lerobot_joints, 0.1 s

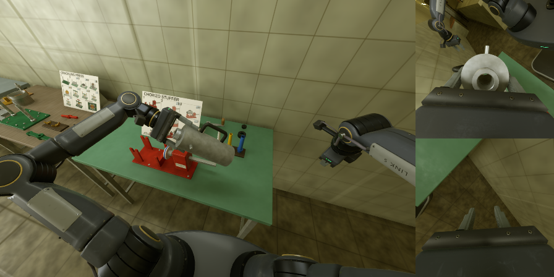R joints 91 7 90 105 130 -60 -29, 435 -388 293, 33 -29 -90, 62 -65 44, 44. L joints 65 46 94 97 -2 76 48, 390 129 365, -17 -89 -43, -43 46 -78, 86. Torso joints 537. Base. Head 8 46. Camera 52 10 732, 69 10 -72, 15 -99 0
{"right_j1.pos": 91.3, "right_j2.pos": 6.9, "right_j3.pos": 90.2, "right_j4.pos": 105.4, "right_j5.pos": 130.1, "right_j6.pos": -59.5, "right_j7.pos": -29.4, "right_grip.pos": 40, "left_j1.pos": 64.8, "left_j2.pos": 46.0, "left_j3.pos": 93.9, "left_j4.pos": 96.5, "left_j5.pos": -2.2, "left_j6.pos": 75.8, "left_j7.pos": 47.8, "left_grip.pos": 78, "t1.pos": 536.9, "forward.pos": 0.0, "left.pos": 0.0, "turn_left.pos": 0.0, "pan.pos": 8.4, "tilt.pos": 46.0}

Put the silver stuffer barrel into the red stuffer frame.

{"right_j1.pos": 90.9, "right_j2.pos": 6.8, "right_j3.pos": 89.9, "right_j4.pos": 105.4, "right_j5.pos": 130.0, "right_j6.pos": -59.6, "right_j7.pos": -29.2, "right_grip.pos": 40, "left_j1.pos": 65.0, "left_j2.pos": 46.4, "left_j3.pos": 94.0, "left_j4.pos": 96.4, "left_j5.pos": -2.0, "left_j6.pos": 75.8, "left_j7.pos": 47.5, "left_grip.pos": 69, "t1.pos": 537.2, "forward.pos": 14.4, "left.pos": 46.8, "turn_left.pos": -2.1, "pan.pos": 8.4, "tilt.pos": 46.0}
